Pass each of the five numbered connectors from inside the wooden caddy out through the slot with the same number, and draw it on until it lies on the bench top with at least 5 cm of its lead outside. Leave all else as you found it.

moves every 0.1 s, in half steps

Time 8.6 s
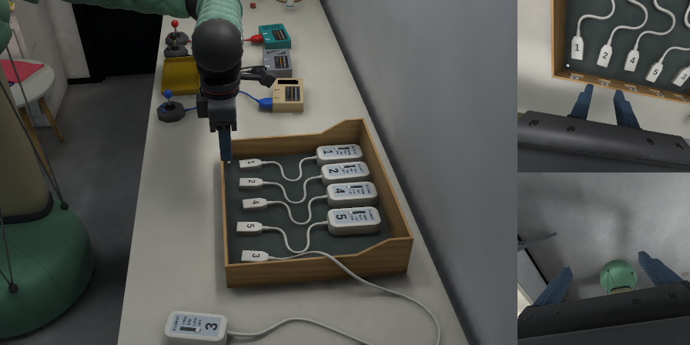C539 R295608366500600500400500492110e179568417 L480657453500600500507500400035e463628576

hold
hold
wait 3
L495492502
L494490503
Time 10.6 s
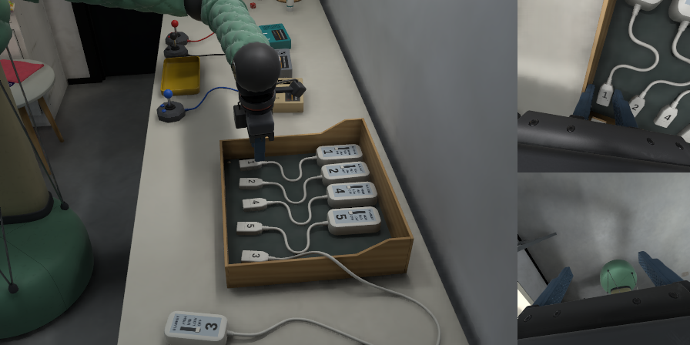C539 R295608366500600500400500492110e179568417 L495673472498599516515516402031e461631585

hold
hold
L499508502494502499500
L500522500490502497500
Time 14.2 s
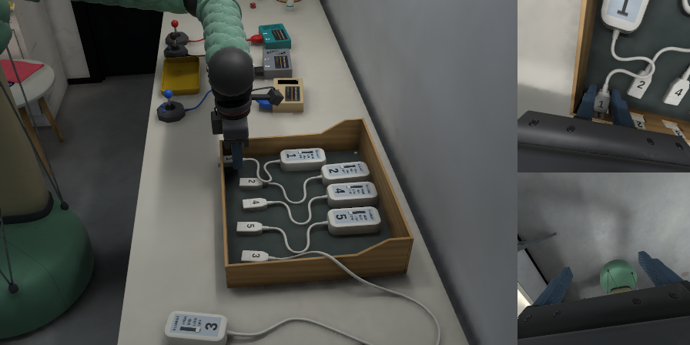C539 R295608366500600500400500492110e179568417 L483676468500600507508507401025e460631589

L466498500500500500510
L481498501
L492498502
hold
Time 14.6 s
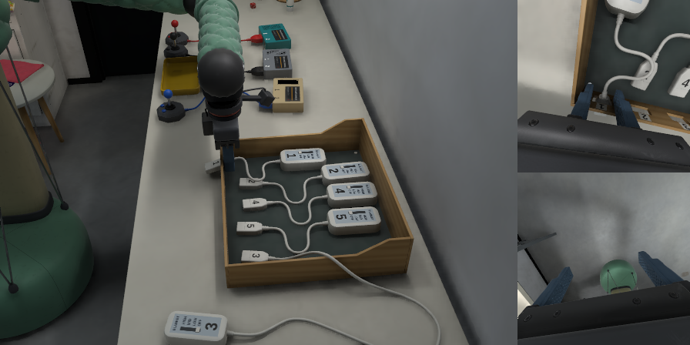C539 R295608366500600500400500492110e180568417 L480676468500600507508507401035e460632589

L499492502
L501470503e508482490
L502448501
L497440501
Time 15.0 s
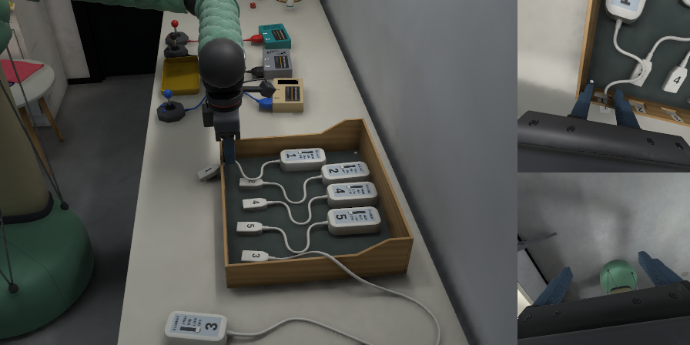C539 R295608366500600500400500492110e179568417 L480670468500600507508507401035e460630589

L488446500498500499515
L464468499491500500500
L445492497487502499500
L454520500489500499500e493512512
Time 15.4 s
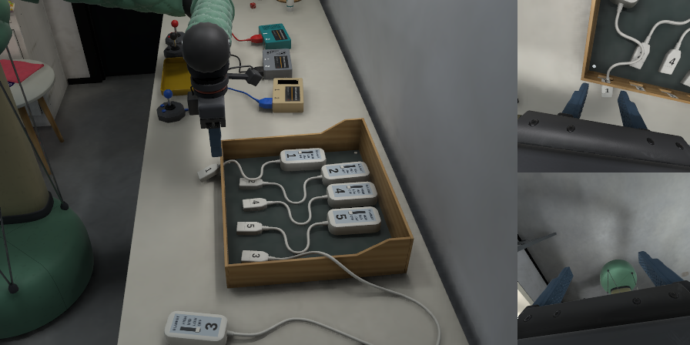C539 R295608366500600500400500492110e179568417 L473665468500600501508501400050e459634590

L477536501
L490530501
hold
hold
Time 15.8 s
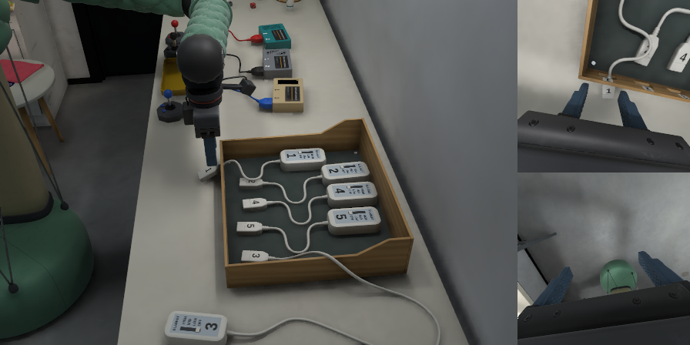C539 R295608366500600500400500492110e180568417 L471671467500600500508500400050e458635592

hold
hold
hold
L500510500
L503526499
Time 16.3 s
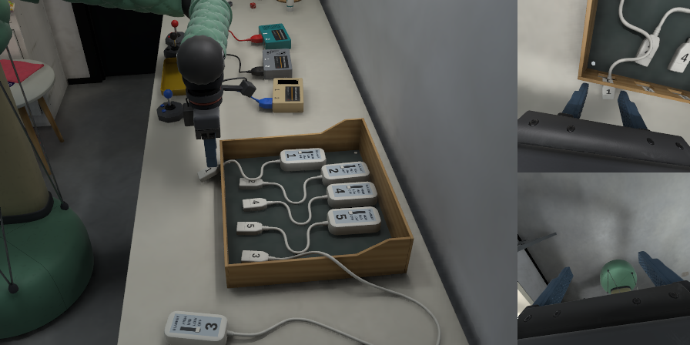C539 R295608366500600500400500492110e180568417 L471672467500600500508500400050e458635592

L503532499
L503528499
L502516501500502500500
L499504502
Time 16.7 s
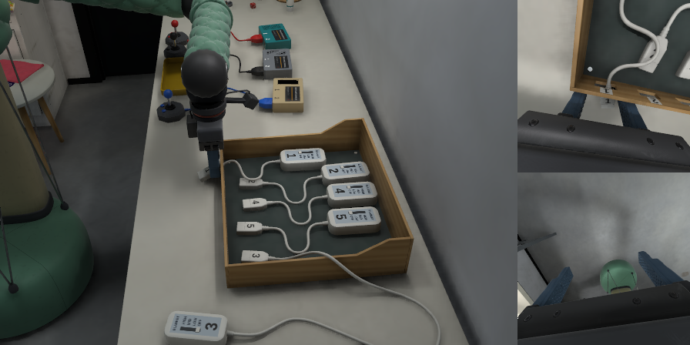C539 R295608366500600500400500492110e180568417 L472678467500600500508500400050e457636592

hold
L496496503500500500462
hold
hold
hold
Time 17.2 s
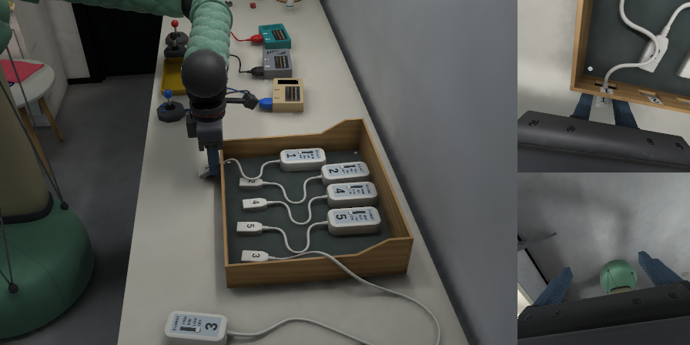C539 R295608366500600500400500492110e180568417 L472678467500600500508500400026e457636592

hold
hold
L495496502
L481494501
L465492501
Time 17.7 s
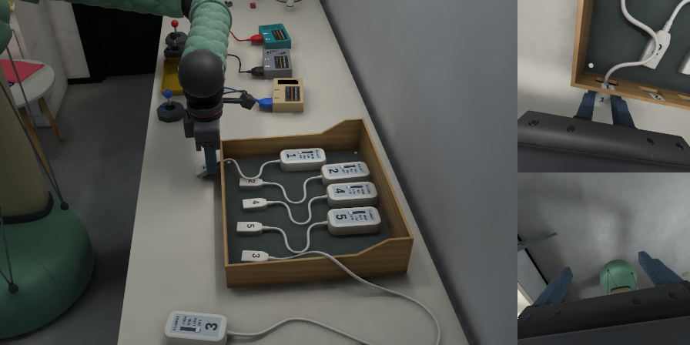C539 R295608366500600500400500492110e180568417 L470678467500600500508500400025e457636592

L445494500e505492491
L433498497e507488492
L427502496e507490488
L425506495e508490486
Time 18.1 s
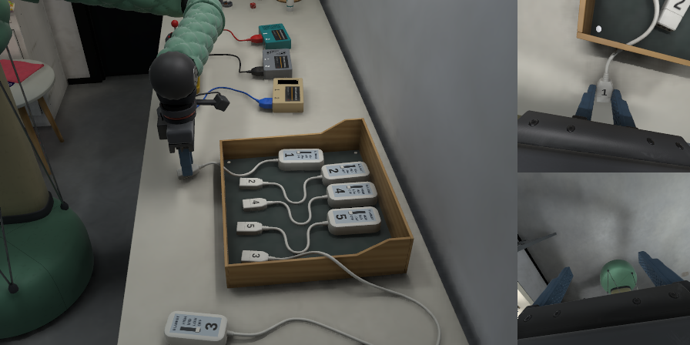C539 R295608366500600500400500492110e180568417 L456678466501600500508500400022e457636592

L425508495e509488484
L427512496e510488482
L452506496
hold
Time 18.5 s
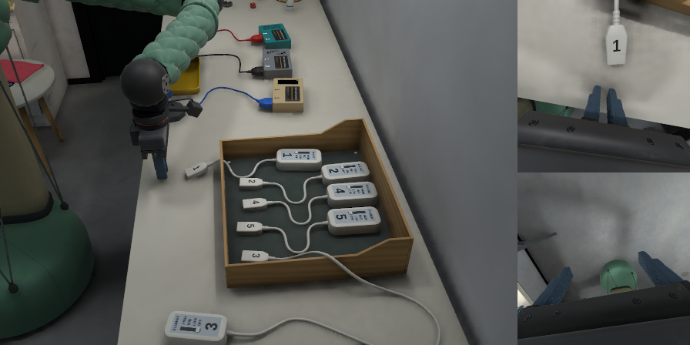C539 R295608366500600500400500492110e180568417 L444681465500600500508500400012e458635591

hold
hold
L498474504500492500530
L501454503500482500500
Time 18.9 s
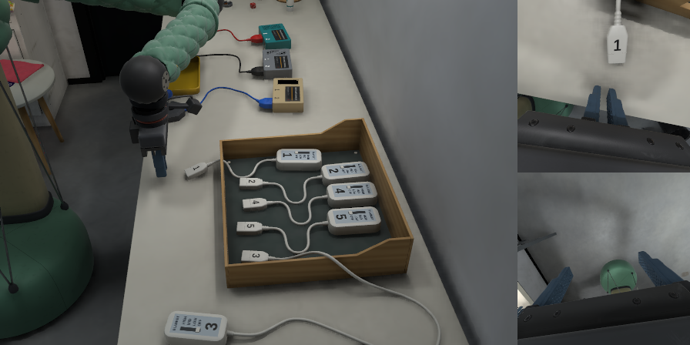C539 R295608366500600500400500492110e180568417 L445677465500600500512500401014e458635591

L520454502500476500500
L542472503500474500500
L559488505500472500500
L565500506500474500500e503494499
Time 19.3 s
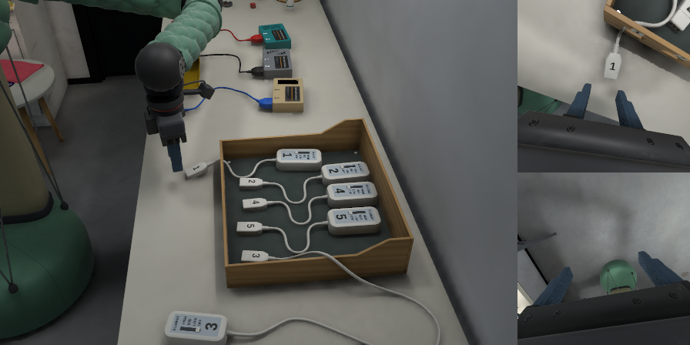C539 R295608366500600500400500492110e180568417 L454673466500600500531500405042e458637591

L547510505498482499500
L523514504
L506520501
L500520500
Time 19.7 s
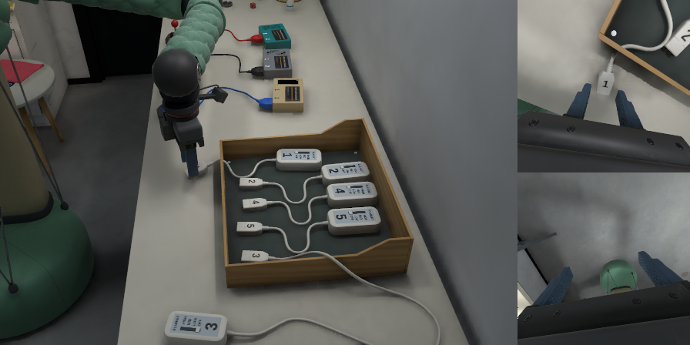C539 R295608366500600500400500492110e180568417 L459677466500600500536500407042e457637592

L499520502
L498518504
L496510503500498500500
hold
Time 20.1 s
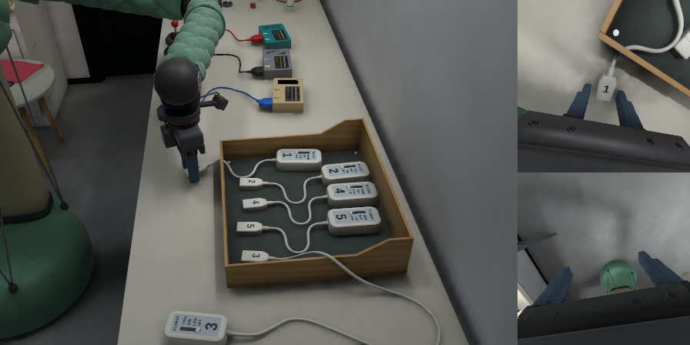C539 R295608366500600500400500492110e180568417 L459681466500600500537500407042e457638592

L497496501500500500500
L499496502500502500470
L499496502
hold
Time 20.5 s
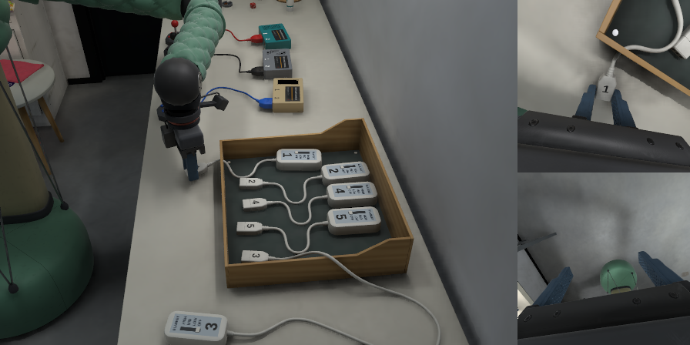C539 R295608366500600500400500492110e180568417 L460681466500600500536500407025e457638592

hold
L495496502
L484492500500504500500
L470490500500512500500
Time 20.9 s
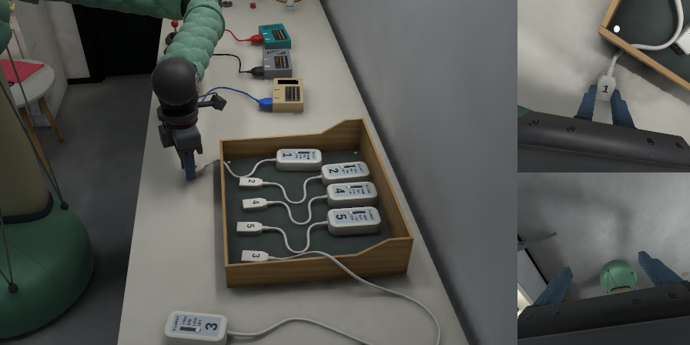C539 R295608366500600500400500492110e180568417 L458680466500600500534500406025e457638592

L454492497500518500500
L442498498500522500500e510482485
L435500498500524500500e511480483
L434502500500526500500e511480483
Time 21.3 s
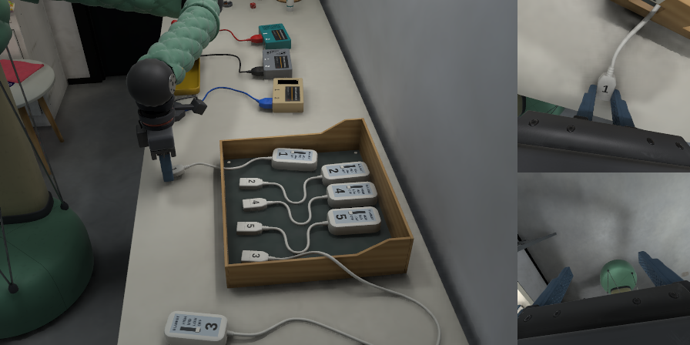C539 R295608366500600500400500492110e180568417 L446681465500600500518500402025e458636591

L444500499499522502500e510484482
L457500499499516502513e510484482
L475500500500508500500
L489500503500504500500
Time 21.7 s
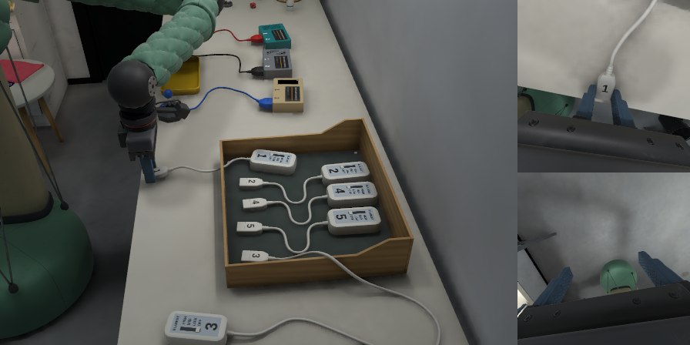C539 R295608366500600500400500492110e180568417 L438681465501600500508500400036e459634589

hold
L499496502
hold
hold
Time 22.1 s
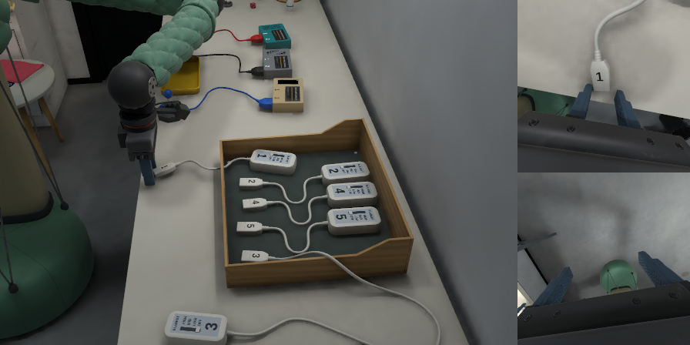C539 R295608366500600500400500492110e180568417 L438681465500600500508500400038e459634590

hold
hold
hold
L499498502
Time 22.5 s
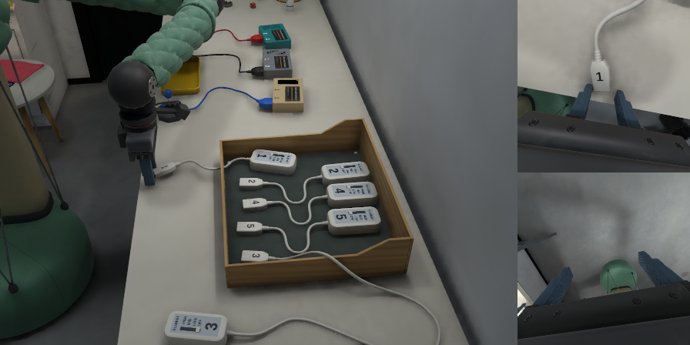C539 R295608366500600500400500492110e180568417 L439681465500600500508500400038e459634590

hold
hold
L498496504
hold
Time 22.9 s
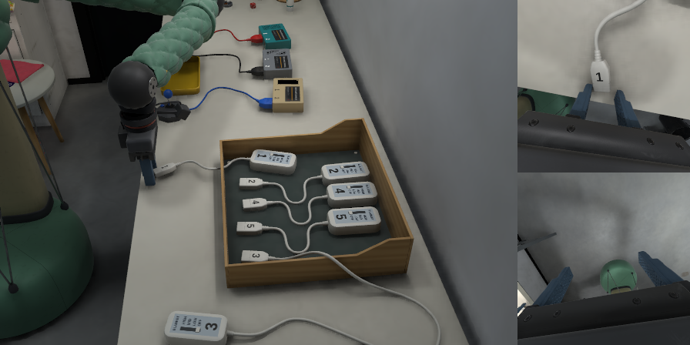C539 R295608366500600500400500492110e180568417 L439681465500600500508500400038e459634590

hold
L499494502
L502478501
L506458501500502500497
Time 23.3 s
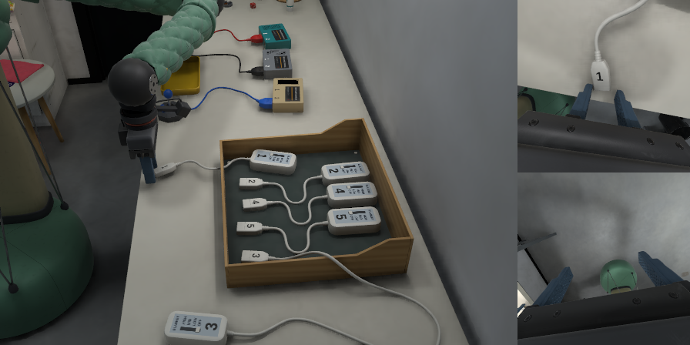C539 R295608366500600500400500492110e180568417 L439679465500600500508500400038e459634590

L527440497500504500500
L551432490500504500500
L575442484500504500500e514472474
L589460480500506500500e515468472
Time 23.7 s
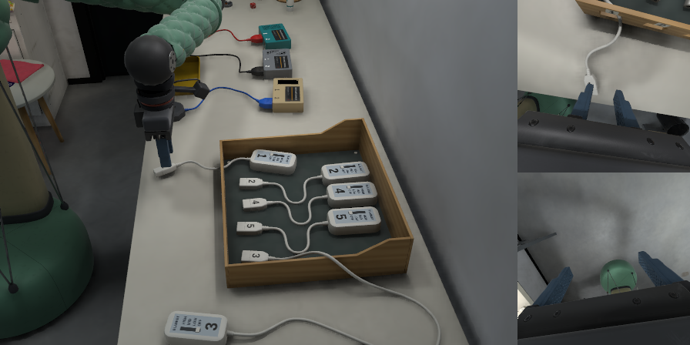C539 R295608366500600500400500492110e180568417 L452667462500600500505500400035e460633587

L596468480e516466470
L600470480501504498500e517466468
L600476484499506497500e515468469
L599484486499506497500e514468471
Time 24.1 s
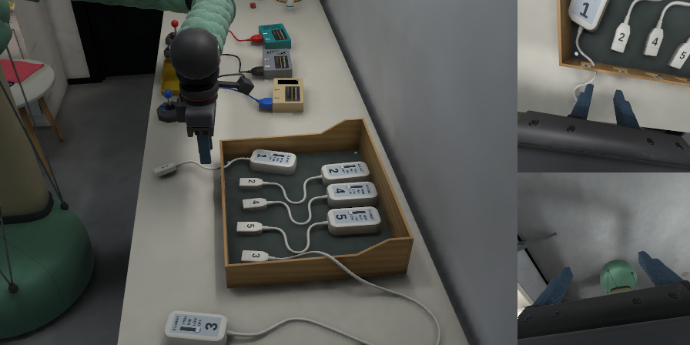C539 R295608366500600500400500492110e180568417 L473663457500600500501500400035e462628583

L603490488498506499500e515464469
L600500493
L583520495501504498500
L564540496
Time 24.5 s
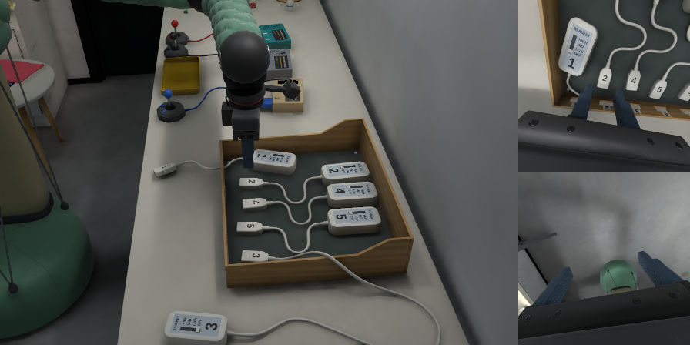C539 R295608366500600500400500492110e179568417 L492666455499600500497500400035e464623579

L537548500
L512544502
L501526503
L498506504
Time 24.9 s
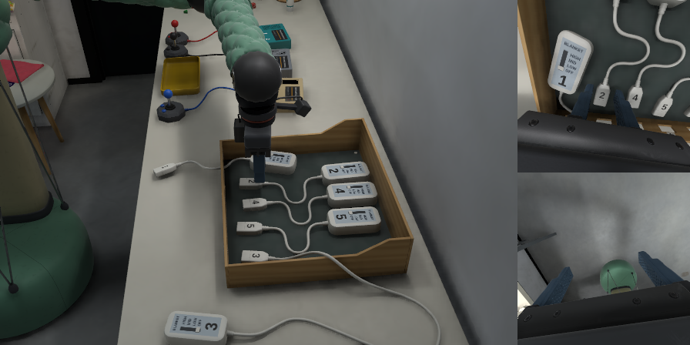C539 R295608366500600500400500492110e179568417 L496673455500600500497500400035e464623578

L496496503498500499500
hold
L497498501
L499510502
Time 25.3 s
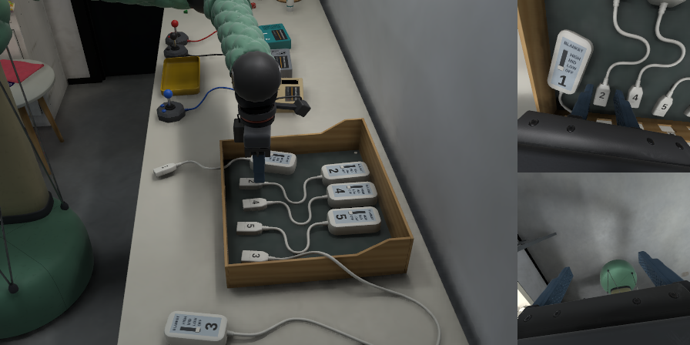C539 R295608366500600500400500492110e179568417 L496674455500600500497500400035e464623578

L499522502
L498528504e506480489
L496526503
L497514501
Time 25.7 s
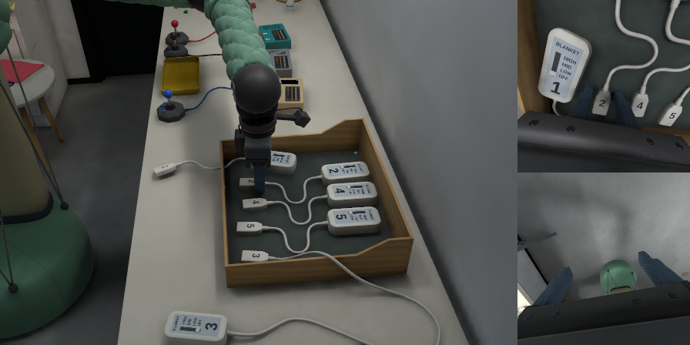C539 R295608366500600500400500492110e179568417 L496680455500600500497500400035e464623579

L497502501
hold
L496496503500502500477
hold
hold
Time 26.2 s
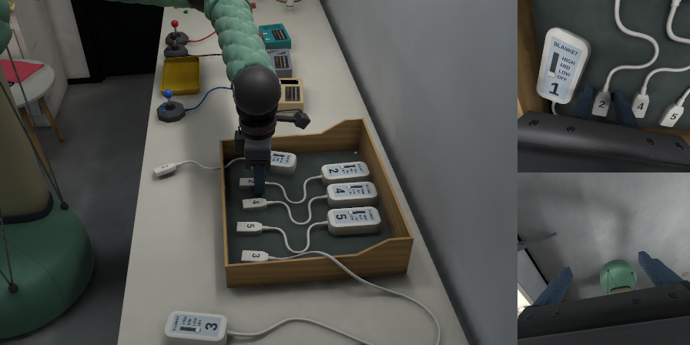C539 R295608366500600500400500492110e179568417 L496680455500600500497500400029e464623578

hold
L496492503
L496476503500498500500
L493454501500496500500
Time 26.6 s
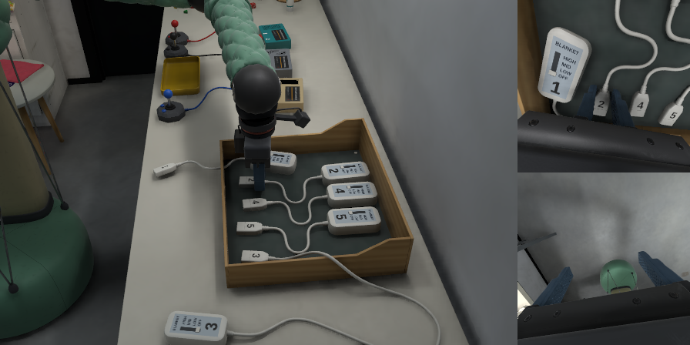C539 R295608366500600500400500492110e179568417 L496679455500600500497500400025e464623579

L480428498500492500500
L465412497500490500500
L441420490500490500500
L421438486500492500500e508476482
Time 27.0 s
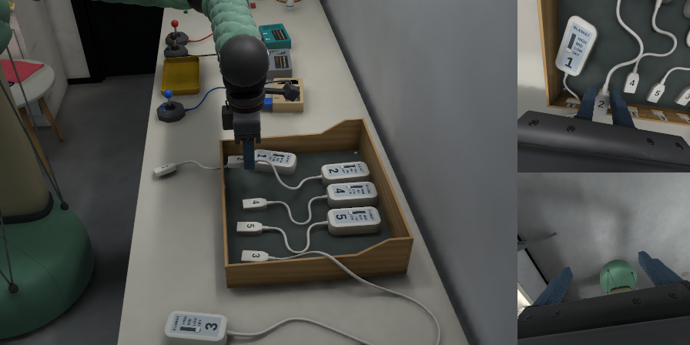C539 R295608366500600500400500492110e179568417 L489664454500600500504500400025e464623578

L422454484500492500500e509472480
L440468490500494500500
L475484495
L511498501499498502500
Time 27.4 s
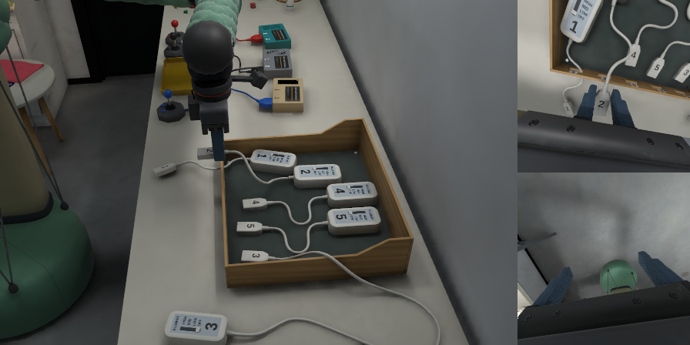C539 R295608366500600500400500492110e180568417 L477657451501600500508500400025e465621577

L549512506
L572524510
L563544510
L540560506e505482491
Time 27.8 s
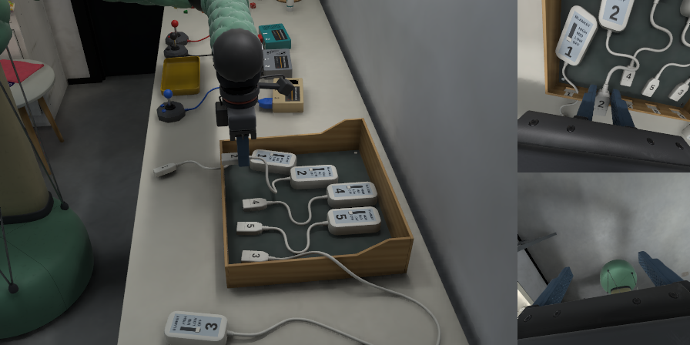C539 R295608366500600500400500492110e179568417 L489664452499600500508500400025e465622577

L516558504
L501546503
L496524503
hold
